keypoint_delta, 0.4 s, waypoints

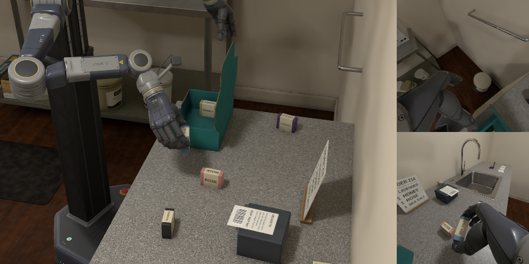R -38 879 1256, 56 83 0, 1 0 -100, 59, tips 15 9 125, 21 83 125, 4 83 125, -12 76 122, -28 79 109. L 96 792 1725, 14 93 -35, -41 -27 -87, 96, tips 15 12 123, 21 -106 124, 4 -106 125, -13 -107 122, -28 -104 102. Base. Camera 1031, 0 57 82, 100 0 0

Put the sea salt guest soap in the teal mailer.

R521505580461500534514500576t501514499i501492500m500494499r500500500l500500500 L500500500 B500500500
